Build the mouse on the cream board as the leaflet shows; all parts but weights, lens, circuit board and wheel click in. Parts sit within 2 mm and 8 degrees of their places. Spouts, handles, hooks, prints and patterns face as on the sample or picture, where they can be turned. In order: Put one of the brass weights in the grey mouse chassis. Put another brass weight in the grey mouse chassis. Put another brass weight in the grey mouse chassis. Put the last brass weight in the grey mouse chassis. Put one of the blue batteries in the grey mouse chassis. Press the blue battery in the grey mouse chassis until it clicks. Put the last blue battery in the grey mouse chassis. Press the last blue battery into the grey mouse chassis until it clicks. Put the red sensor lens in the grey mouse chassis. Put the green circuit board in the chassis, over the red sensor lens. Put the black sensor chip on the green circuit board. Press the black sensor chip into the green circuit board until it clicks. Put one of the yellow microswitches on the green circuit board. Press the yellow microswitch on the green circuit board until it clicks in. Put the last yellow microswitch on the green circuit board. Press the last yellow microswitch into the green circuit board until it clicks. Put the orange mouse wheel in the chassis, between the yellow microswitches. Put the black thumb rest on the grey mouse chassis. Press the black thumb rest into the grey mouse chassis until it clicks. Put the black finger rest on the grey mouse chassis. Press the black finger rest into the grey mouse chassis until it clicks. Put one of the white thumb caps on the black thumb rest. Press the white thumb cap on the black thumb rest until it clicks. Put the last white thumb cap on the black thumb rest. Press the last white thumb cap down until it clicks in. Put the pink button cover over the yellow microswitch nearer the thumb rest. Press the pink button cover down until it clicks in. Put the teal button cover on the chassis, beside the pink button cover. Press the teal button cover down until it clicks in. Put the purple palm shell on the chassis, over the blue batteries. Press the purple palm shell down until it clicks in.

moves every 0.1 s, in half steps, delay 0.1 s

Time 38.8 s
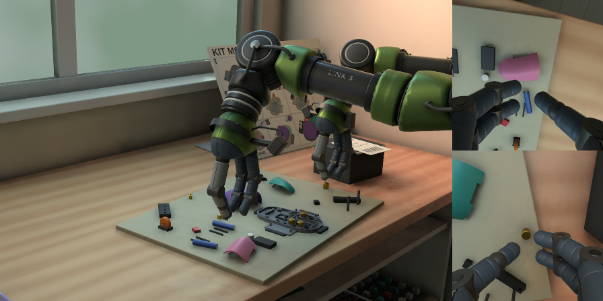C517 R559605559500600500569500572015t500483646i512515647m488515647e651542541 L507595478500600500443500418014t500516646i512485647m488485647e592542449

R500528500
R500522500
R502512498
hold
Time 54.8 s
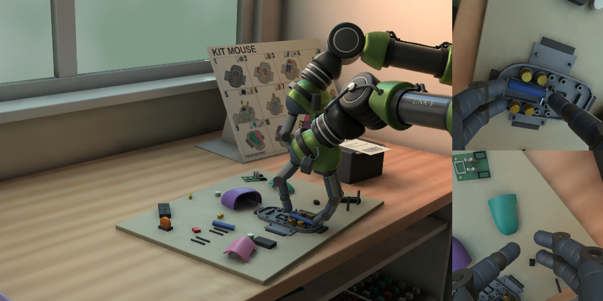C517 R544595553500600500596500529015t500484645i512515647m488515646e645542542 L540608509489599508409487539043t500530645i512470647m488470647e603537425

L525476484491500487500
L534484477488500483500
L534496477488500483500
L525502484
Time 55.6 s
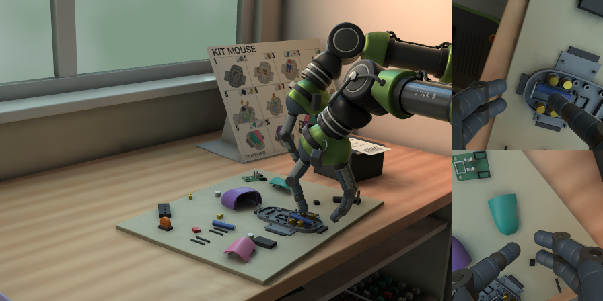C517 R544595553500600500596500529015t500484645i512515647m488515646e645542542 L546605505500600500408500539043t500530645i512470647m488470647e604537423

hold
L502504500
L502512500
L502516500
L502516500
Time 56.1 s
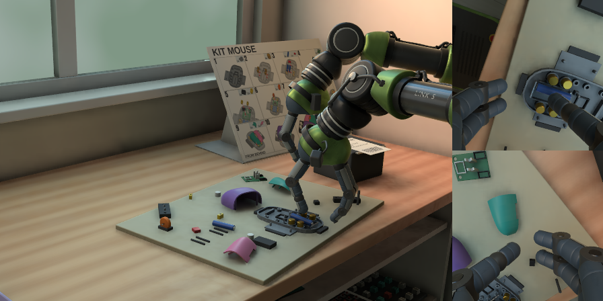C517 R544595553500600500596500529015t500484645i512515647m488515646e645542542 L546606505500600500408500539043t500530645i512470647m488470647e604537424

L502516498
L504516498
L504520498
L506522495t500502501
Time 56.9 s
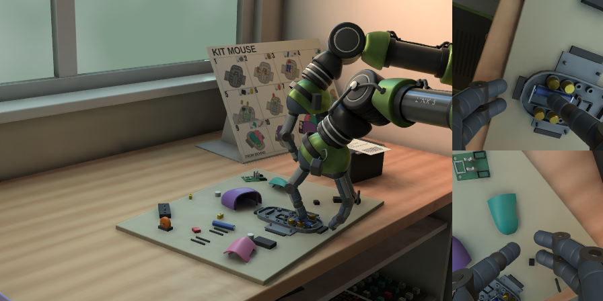C517 R544595553500600500596500529015t500484645i512515647m488515646e645542542 L546609505498600501408498539042t500529644i512470647m488470647e603537424

L506510495t500504503
L504494496
L504480498
L502470498
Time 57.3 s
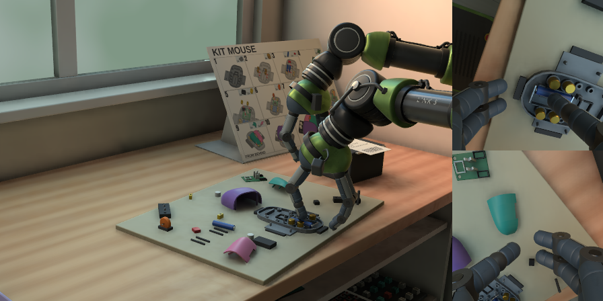C517 R544595553500600500596500529015t500484645i512515647m488515646e645542542 L546609505498600501408498539043t500531646i512470647m488470647e603537423

L502472500t500500499
Lt500498499
hold
hold
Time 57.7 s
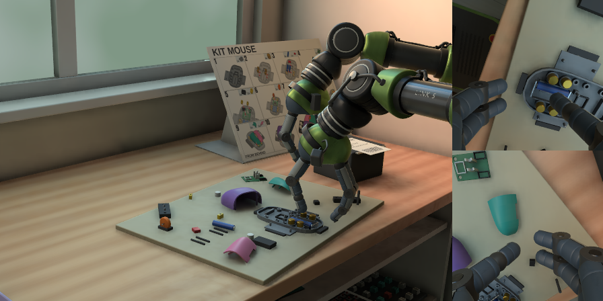C517 R544595553500600500596500529015t500484645i512515647m488515646e645542542 L546605505500600500408500539045t500532646i512470647m488470647e604537423

hold
L476478500t500501500i500499500m500499500
L446460501
L410458500500494500500
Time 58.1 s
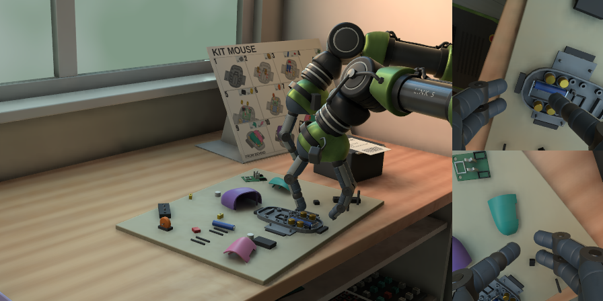C517 R544595553500600500596500529015t500484645i512515647m488515646e645542542 L544603505500600500408500539044t500531646i512470647m488470647e604537424

L388472501500490500500i500499500
L373486500500486502500
L369496500500484502500
L383510499498486502500
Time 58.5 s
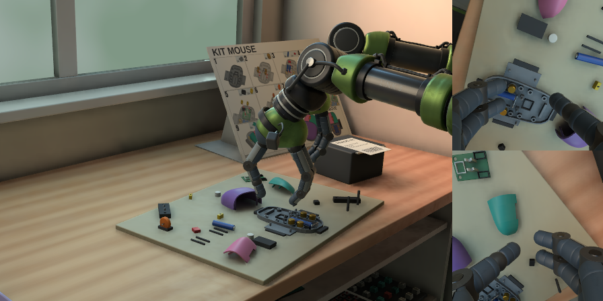C517 R544595554500600500596500529015t500484645i512515647m488515646e645542542 L524598505501600501406500534046t500532646i512469647m488469647e603540436

L401522499
L424534499498496502500
L444538499500498502500
L466528499
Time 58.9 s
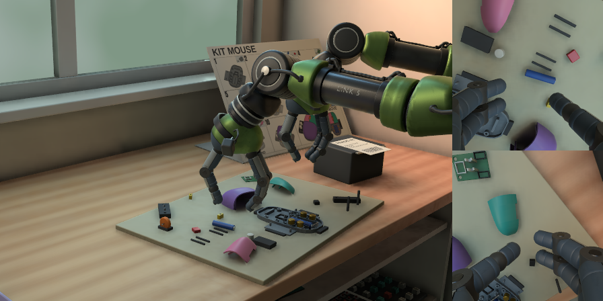C517 R544595553500600500596500529015t500484645i512515647m488515646e646542542 L507603505500600500404501529046t500532646i512469647m488469647e594542447

L486514499
hold
hold
hold
L502514500
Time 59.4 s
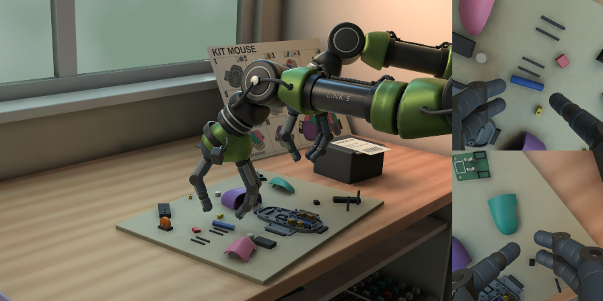C517 R544595553500600500596500529015t500484645i512515647m488515646e646542542 L504606505500600500404500529046t500532646i512469647m488469647e591542450

L502528500500502500500
L502532500
L502524500
hold
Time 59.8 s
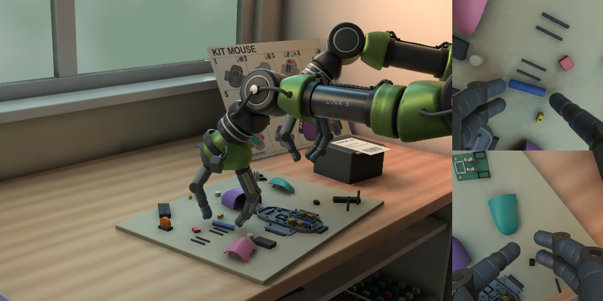C517 R544595553500600500596500529015t500484645i512515647m488515646e646542542 L504610505500600500404500529046t500532646i512469647m488469647e590542450

L502504500
hold
hold
Lt500494500i500505500m500506500
hold
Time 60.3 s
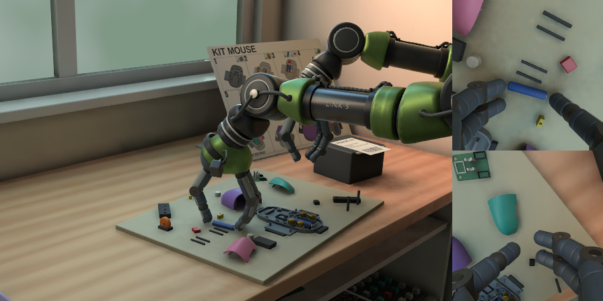C517 R544595553500600500596500529015t500484645i512515647m488515646e646542542 L504611505500600500404500529046t500532646i512469647m488469647e590542450

Lt500494500i500505500
Lt500498499i500501499m500502499
Lt500497499i500503499m500502499
L502500500
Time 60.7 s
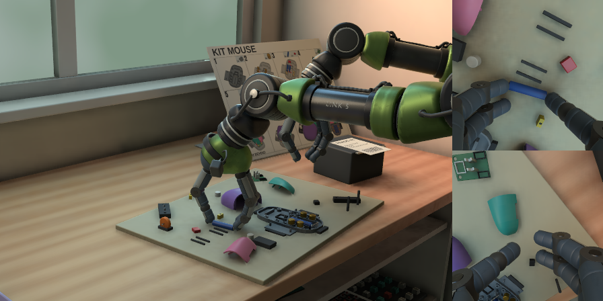C517 R544595553500600500596500529015t500484645i512515647m488515646e646542542 L504611505500600500404500529037t500527646i512472647m488475647e590542450

Lt500496499i500505499m500502499
Lm500502500
Lm500501500
hold
hold
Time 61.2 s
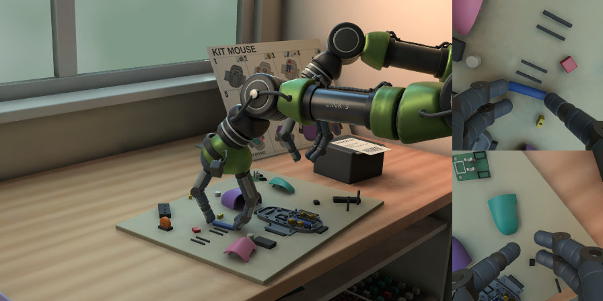C517 R544595553500600500596500529015t500484645i512515647m488515646e646542542 L504611505500600500404500529035t500526645i512472646m488477646e590542450

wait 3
L502494500
L502486500
L504470500
L510450501
L537446505502504502500
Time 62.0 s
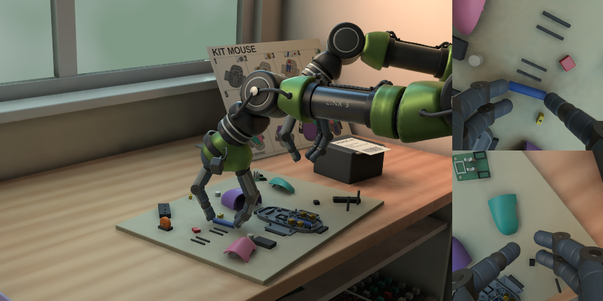C517 R544595553500600500596500529015t500484645i512515647m488515646e646542542 L504609505500600500404500529034t500526645i512472646m488477646e590542450

L573460511505508506500
L606480516505512508500
L622492521505514510500
L624496520507514509500
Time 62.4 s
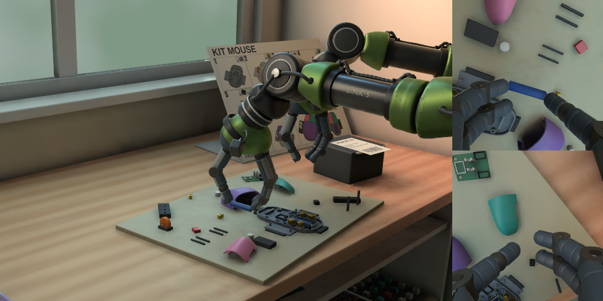C517 R544595553500600500596500529015t500484645i512515647m488515646e646542542 L514602507497600502406497533034t500526645i512472646m488477646e597542443

L620500519507512507500
L604508516505510506500
L582520512
L555522509502504502500
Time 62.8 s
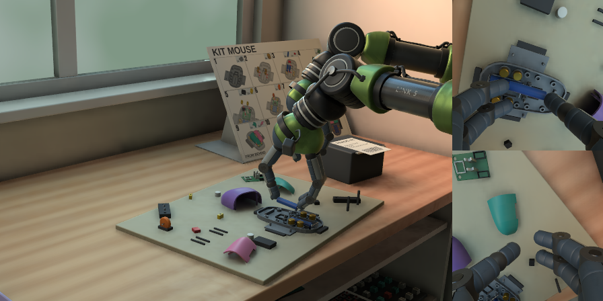C517 R544595553500600500596500529015t500484645i512515647m488515646e645542542 L535602511492600505409491540034t500526645i512472646m488477646e603539429

hold
L512506501
hold
hold
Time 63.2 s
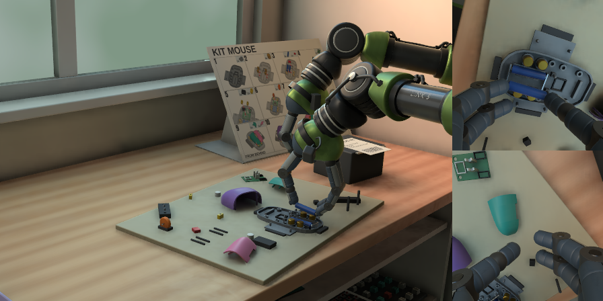C517 R544595553500600500596500529015t500484645i512515647m488515646e645542542 L542605512491599506410489541034t500526645i512472646m488477646e601538426

hold
L500504500500498496500
L500508500497496494500
L500510500
L500510500
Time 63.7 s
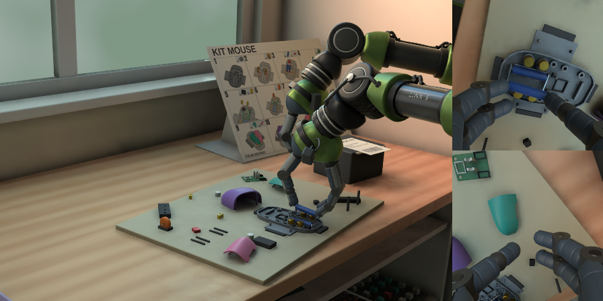C517 R544595553500600500596500529015t500484645i512515647m488515646e645542542 L542606512493600506409491541034t500526645i512472646m488477646e601538427

L500510500
L502510500
L502510500
L502508500
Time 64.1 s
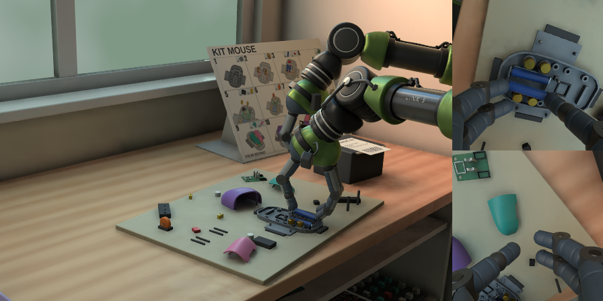C517 R544595553500600500596500529015t500484645i512515647m488515646e645542542 L541608512494600505409492540034t500526645i512472646m488477646e601538427

hold
hold
hold
Lt500499500i500502500
Lt500501500i500501500
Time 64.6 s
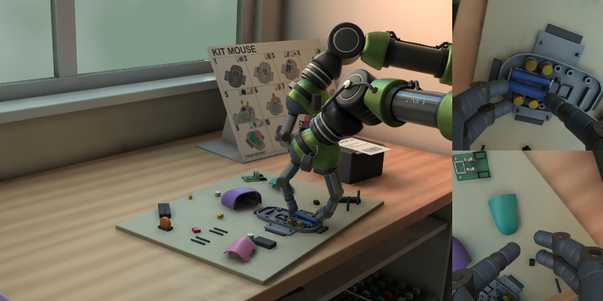C517 R544595553500600500596500529015t500484645i512515647m488515646e645542542 L541609512494600505409492540034t500526645i512472646m488477646e601538428

Lt500502500i500499500m500498500
Lt500503500i500497500m500497500
Li500497500m500496500
hold
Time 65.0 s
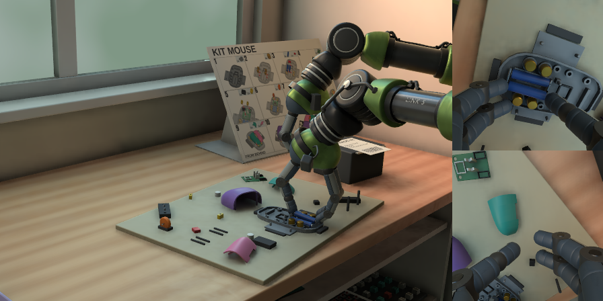C517 R544595553500600500596500529015t500484645i512515647m488515646e645542542 L541609512494600505409492540037t500528645i512471647m488476646e601538428

Lt500502500i500500499m500496500
Li500501500
hold
hold
L502496500
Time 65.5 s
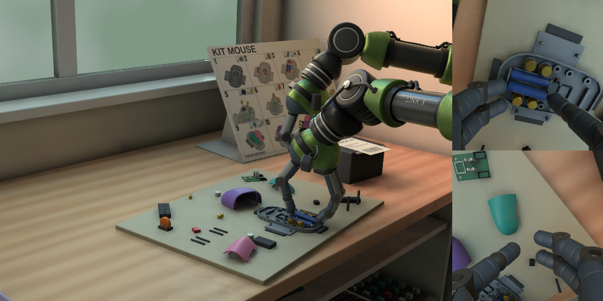C517 R544595553500600500596500529015t500484645i512515647m488515646e645542542 L541609512494600505409492540043t500530645i512470647m488471646e601538428

L502488500
L508480495498500498500
L519474488495500494500
L530478479493500493500
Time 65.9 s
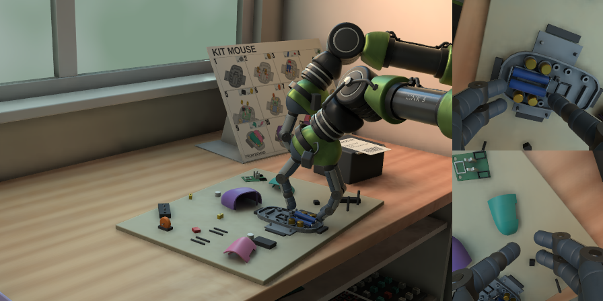C517 R544595553500600500596500529015t500484645i512515647m488515646e645542542 L542607512495600504409493540043t500530645i512470647m488471646e601538427

L536488475493500491500
L532498477493500493500
hold
L510502495
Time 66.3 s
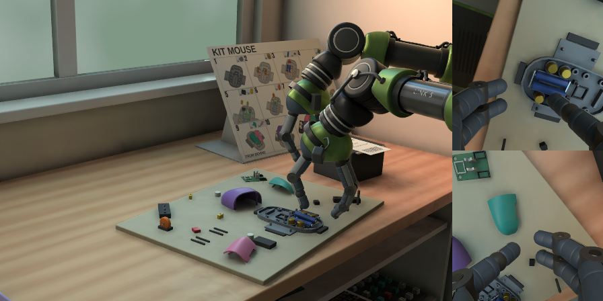C517 R544595553500600500596500529015t500484645i512515647m488515646e645542542 L547605508499600501408499540043t500530645i512470647m488471646e602537424

hold
hold
hold
L502504500
L504510500
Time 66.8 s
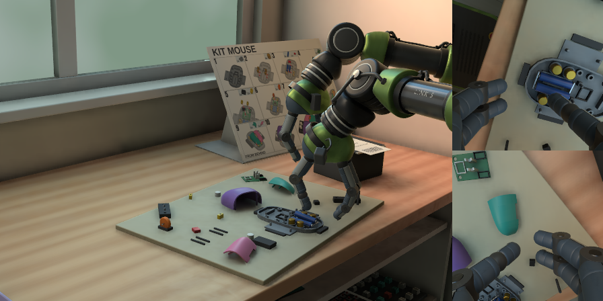C517 R544595553500600500596500529015t500484645i512515647m488515646e645542542 L548605508500600500408500540043t500530645i512470647m488471646e601537424

L504516500
L504516500
L502516500
L504518498500502498500m500499501
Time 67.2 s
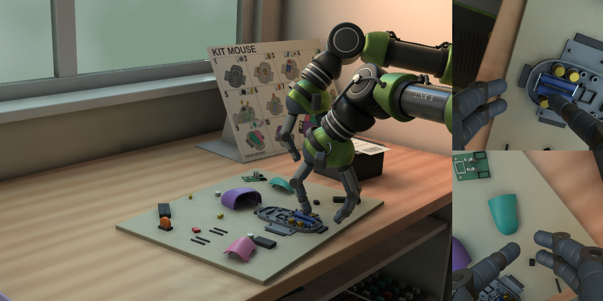C517 R544595553500600500596500529015t500484645i512515647m488515646e645542542 L548607508499600500408499540042t500530645i512470647m488471646e601537424

L504520496t500501501
L504524496t500502501
L504526496
L506528495t500502502
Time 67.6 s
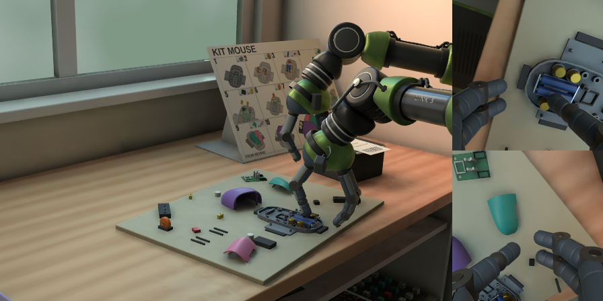C517 R544595553500600500596500529015t500484645i512515647m488515646e645542542 L548609508499600501409499541043t500530645i512470647m488470647e601537424

Lt500503502
L506524495t500504503
L506510495
L504496496t500505503
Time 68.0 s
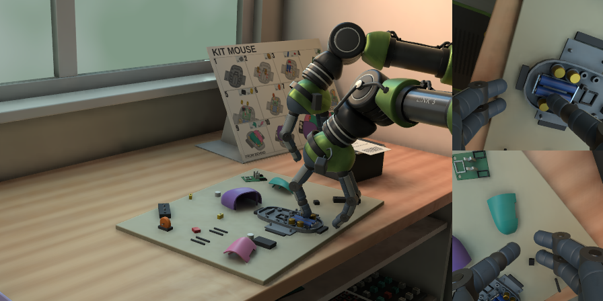C517 R544595553500600500596500529015t500484645i512515647m488515646e645542542 L548609508497600502409497540042t500529644i512470647m488470647e601537424

L504482498
L502472498
L502474500t500501500
L502484500t500498499
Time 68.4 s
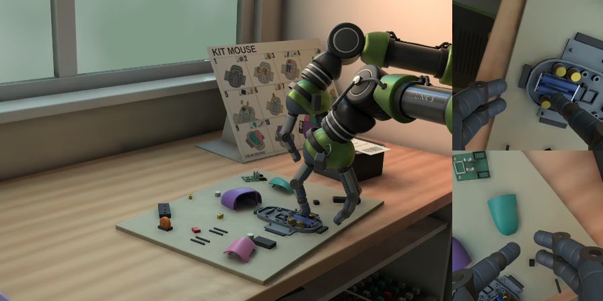C517 R544595554500600500596500529015t500484645i512515647m488515646e645542542 L548607508500600500409500541046t500533647i512470647m488470647e601537424

hold
Lt500498499
hold
L498496498t500495500i500504500m500505500
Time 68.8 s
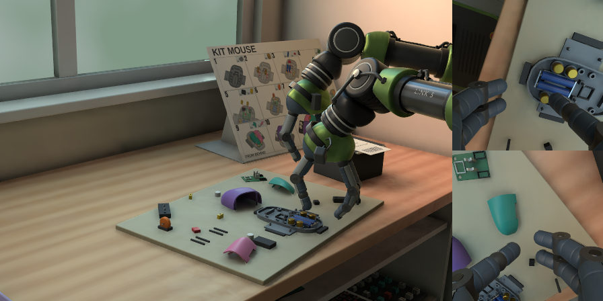C517 R544595553500600500596500529015t500484645i512515647m488515646e645542542 L548605508500600500409500541044t500531646i512470647m488470647e602537424

L480478496500498500500t500487500i500512500m500513500
L457462494500492500500i500512500
L425460491500474502500t500488500i500512500m500513500
L402472487500450502500i500505500m500506500
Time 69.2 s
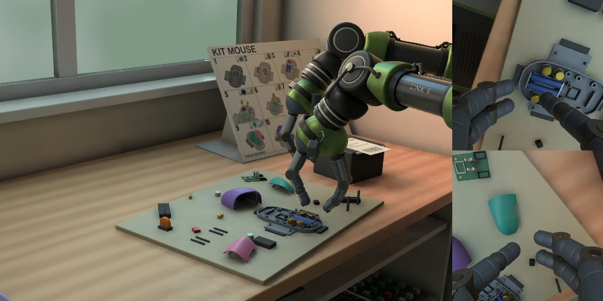C517 R544595553500600500596500529015t500484645i512515647m488515646e645542542 L544601507501600500408500538023t500520646i512480647m488480647e603538425

L386484485500430500500i500505500m500505500
L380494483500420500500t500494498i500505499m500505498
L376496484498416500500t500499500i500503500m500501500
L376498484498414502500
